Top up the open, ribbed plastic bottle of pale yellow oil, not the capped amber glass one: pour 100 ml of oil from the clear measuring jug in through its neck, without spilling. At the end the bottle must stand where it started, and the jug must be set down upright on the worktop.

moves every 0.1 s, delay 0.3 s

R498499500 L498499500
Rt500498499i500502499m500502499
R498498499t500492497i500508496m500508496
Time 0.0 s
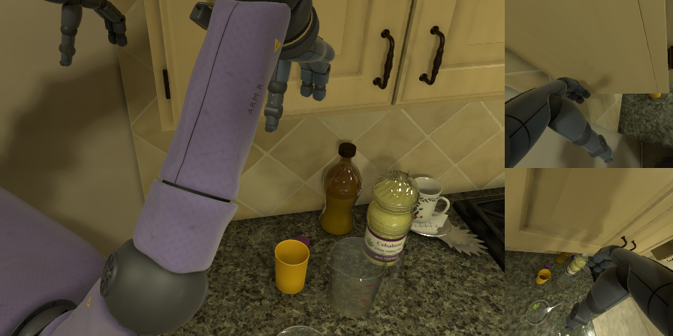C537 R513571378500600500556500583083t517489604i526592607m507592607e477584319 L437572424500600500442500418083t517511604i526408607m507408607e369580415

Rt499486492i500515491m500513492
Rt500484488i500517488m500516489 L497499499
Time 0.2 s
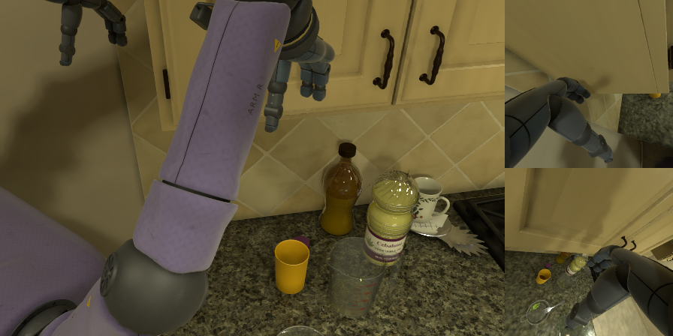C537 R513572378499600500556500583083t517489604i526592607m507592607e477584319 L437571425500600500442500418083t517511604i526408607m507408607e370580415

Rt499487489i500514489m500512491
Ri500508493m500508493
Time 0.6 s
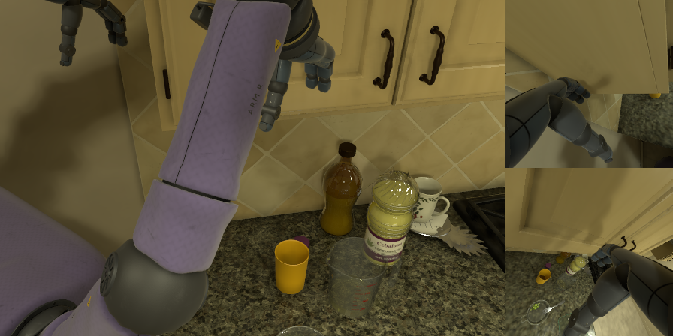C537 R513571378499600500556500583083t516474595i526607597m507607597e477584319 L437571424500600500443500418083t517511604i526408607m507408607e370580415

hold
R498499499
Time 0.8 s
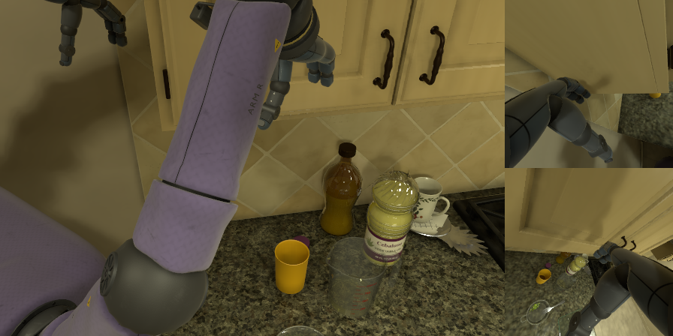C537 R513571378499600500556500583083t516470591i526612593m507612593e477584319 L437571424500600500443500418083t517511604i526408607m507408607e370580415

R501500498501501500500
R507501494503501501500
R513503490504502502500
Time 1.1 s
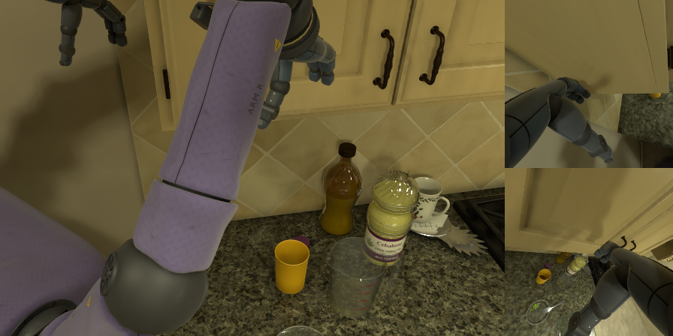C537 R513571378499600500556500583083t517469591i526613592m507613592e477584319 L437571424500600500443500418083t517511604i526408607m507408607e370580415

R519506486506503503500
R523508484508504504500
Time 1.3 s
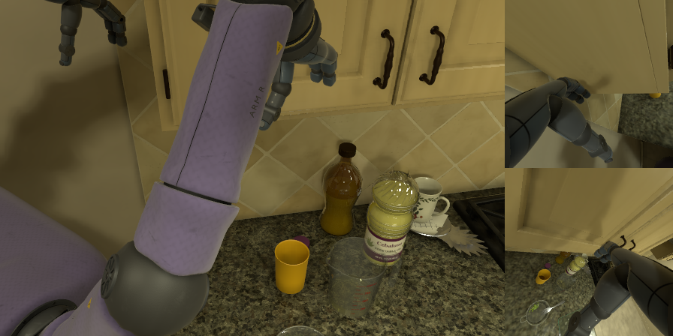C537 R514572377499600501557499582083t517469591i526613592m507613592e477584318 L437571425500600500443500418083t517511604i526408607m507408607e370580415

R528511481509505505500e511514485
R532516479510505506500e511517483
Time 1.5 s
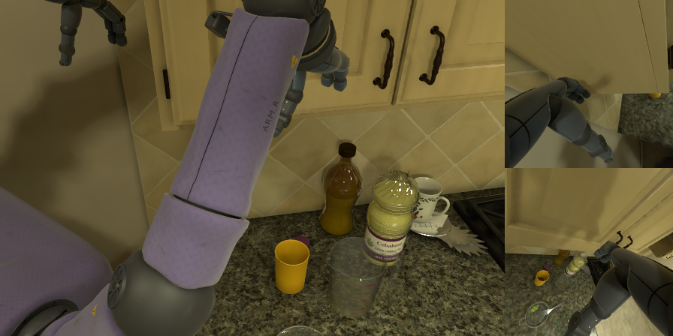C537 R518573375497600505558498581083t517469591i526613592m507613592e479586317 L437571424500600500443500418083t517511604i526408607m507408607e370580415

R535521477511506506500
R538526476512506507500
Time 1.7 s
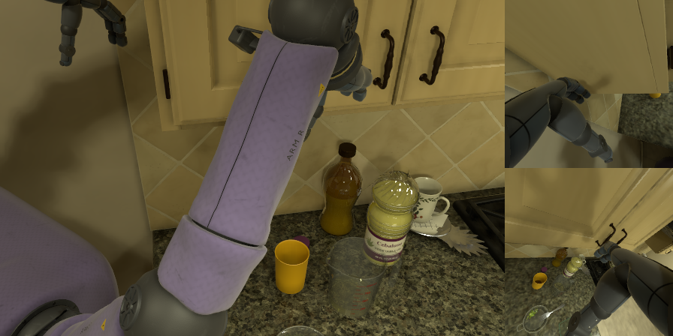C537 R524575372494599512561494579083t517469591i526613592m507613592e482589314 L437571424500600500443500418083t517511604i526408607m507408607e370580415

R541532476512506508500e518530483
R542538478513507508500e516533483
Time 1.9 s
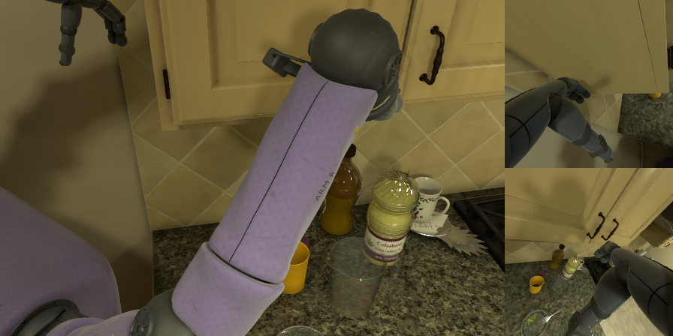C537 R532580367490597520565491576083t517469591i526613592m507613592e484593310 L437571424500600500443500418083t517511604i526408607m507408607e370580415

R540543481513507509500e517537485
R539550484513507510500e518541487
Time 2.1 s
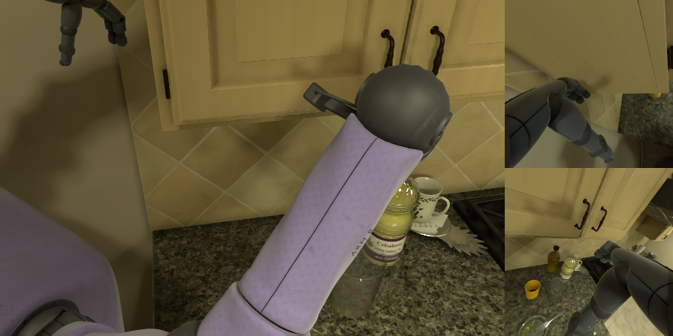C537 R541586362485594530569488572083t517469591i526613592m507613592e488599306 L437571424500600500443500418083t517511604i526408607m507408607e370580415

R538555488513506510500e517543490
R534559494512506510500e516545494
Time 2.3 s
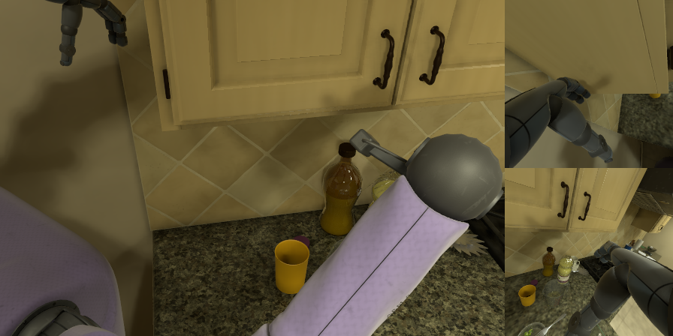C537 R550596358481590540573486567083t517469591i526613592m507613592e492606302 L438571424500600500443500418083t517511604i526408607m507408607e370580415

R530563500512505511500e514546498
R525565506512504511500e512547501
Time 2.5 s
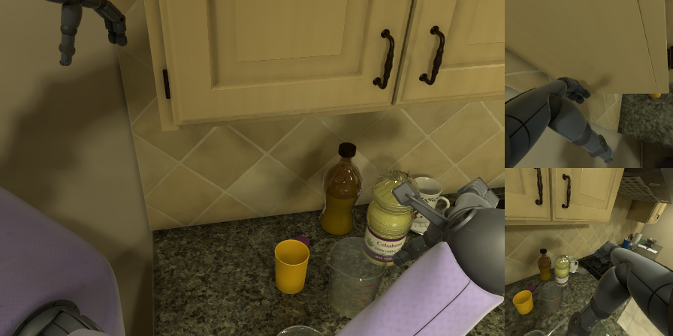C537 R559607355476583550578486561083t517469591i526613592m507613592e495615298 L437571424500600500443500418083t517511604i526408607m507408607e370580415

R520565512511504511500e511546504
R514564519509504511500e509545508
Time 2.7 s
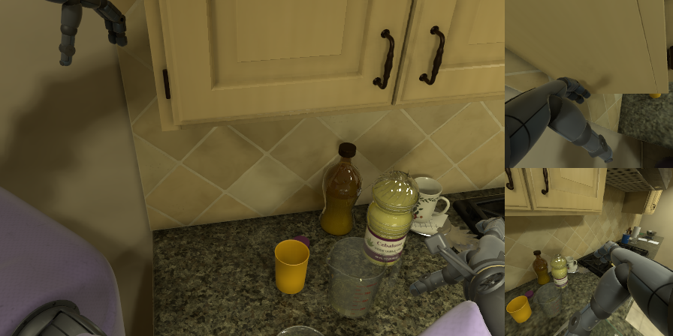C537 R567621355472576559581487557083t517469591i526613592m507613592e499625297 L437571424500600500442500418083t517511604i526408607m507408607e369579415

R509563525509503510500e507543512
R504560529508502510500
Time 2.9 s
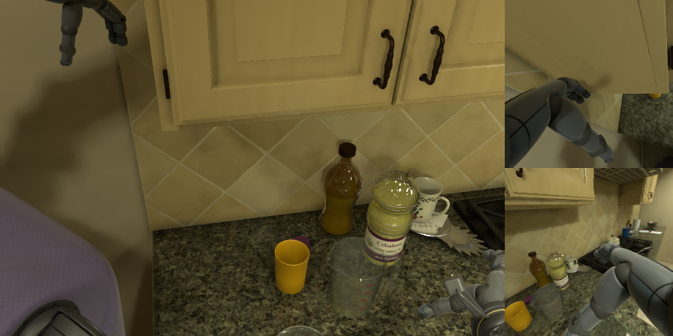C537 R573636357467567566584489553083t517469591i526613592m507613592e502636297 L438571424500600500443500418083t517511604i526408607m507408607e370580415

R499555532507501509500
R495549534507500508500
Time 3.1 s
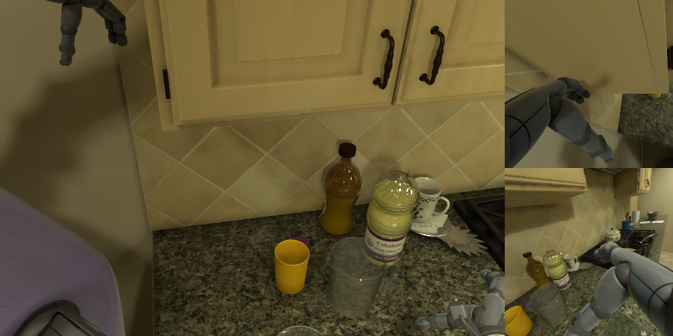C537 R576650362463560571586493551083t517469591i526613592m507613592e504646299 L437571424500600500443500418083t517511604i526408607m507408607e370580415

R493543534506500507500e502530518
R491537533505500507500e501524517
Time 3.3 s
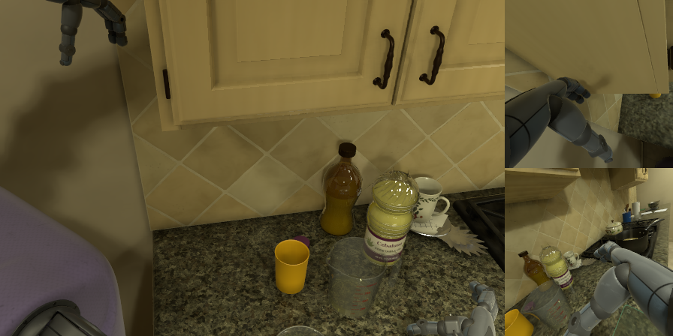C537 R577663369459552575587496549083t517469591i526613592m507613592e505655302 L437571424500600500443500418083t517511604i526408607m507408607e369579415

R489531531504500506500e501522517
R489525527503499505500e499519516
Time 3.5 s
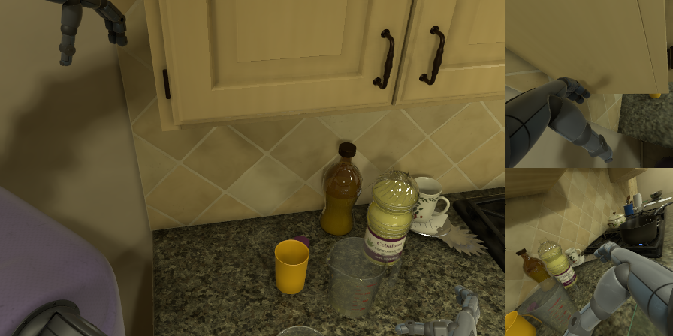C537 R576674377456545578587499549083t517469591i526613592m507613592e506664306 L437571424500600500443500418083t517511604i526408607m507408607e369579415

R490519523503499503500e499516514
R491515518502500503500e499512511
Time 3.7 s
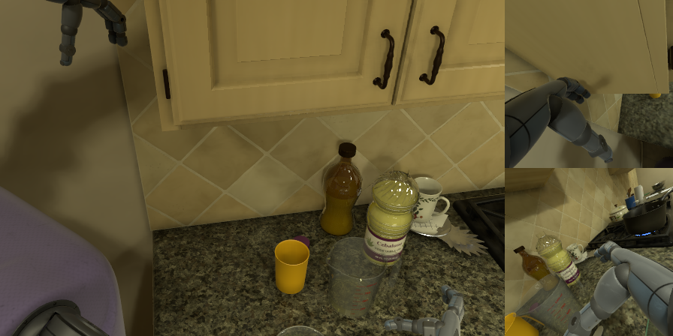C537 R574682385454540579587502550083t517469591i526613592m507613592e506669309 L437571424500600500443500418083t517511604i526408607m507408607e370580415

R493509513501500502500e499508508
R495503506e500504506
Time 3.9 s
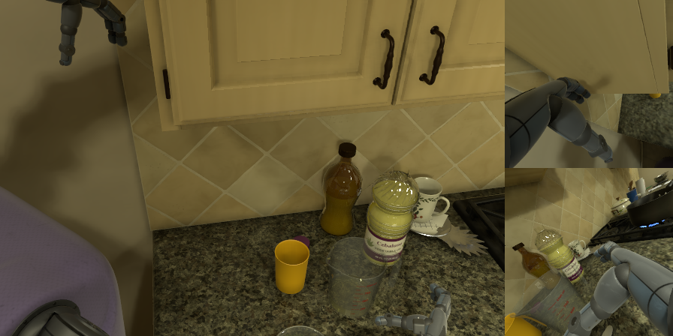C537 R572687391452537579586504551083t517469591i526613592m507613592e506673312 L437571424500600500443500418083t517511604i526408607m507408607e369580415

R497500502e500502504
Re501500502
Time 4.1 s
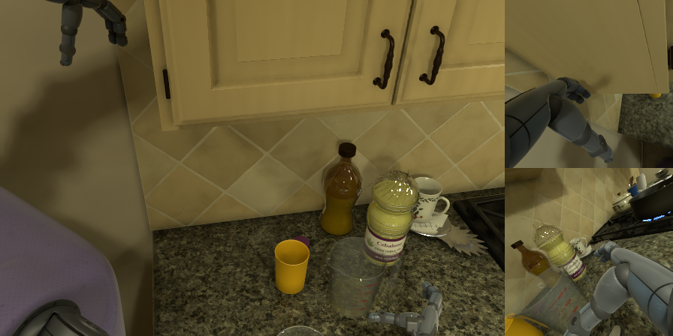C537 R571691395451535580586505551083t517469591i526613592m507613592e505676314 L437571424500600500443500418083t517511604i526408607m507408607e369580415

R498498499501500500500
hold
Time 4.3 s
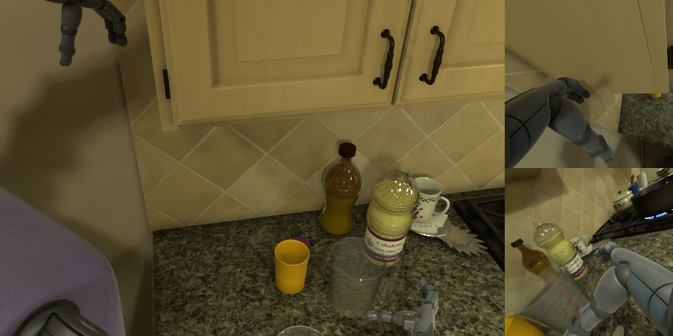C537 R570691396451535580586505551083t517469591i526613592m507613592e505677315 L437571424500600500443500418083t517511604i526408607m507408607e369579415

R498498500500500500500
R496499502
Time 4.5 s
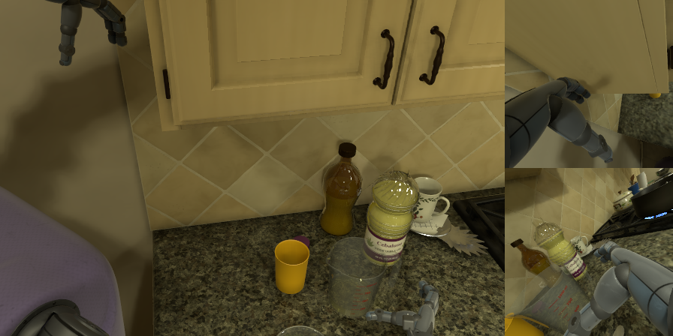C537 R570692396451534580586505551083t517469591i526613592m507613592e505677315 L437571424500600500442500418083t517511604i526408607m507408607e369579415

R494501505
R491505510
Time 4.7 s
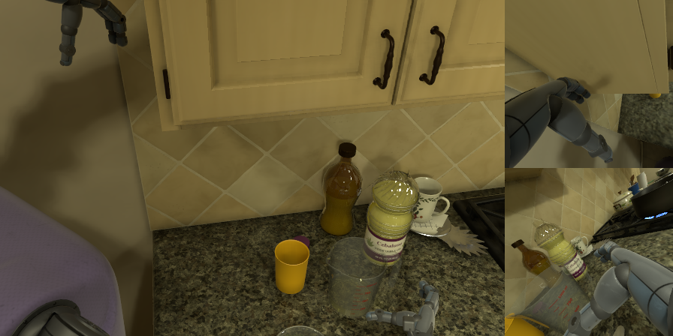C537 R570692396451534580586505551083t517469591i526613592m507613592e505677315 L437571424500600500443500418083t517511604i526408607m507408607e369580415

R487508514
R484510518
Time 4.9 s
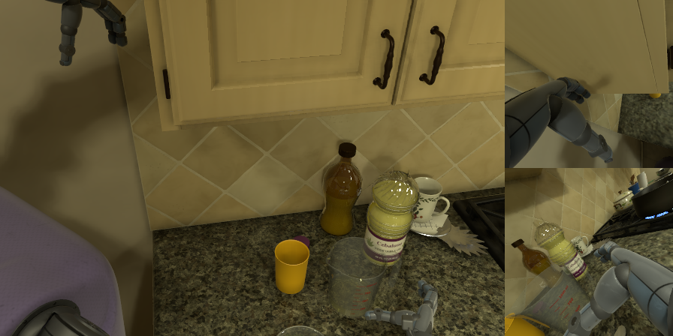C537 R570692397451534580586505551083t517469591i526613592m507613592e505677315 L437571424500600500443500418083t517511604i526408607m507408607e369580415

R484510520
R484509520
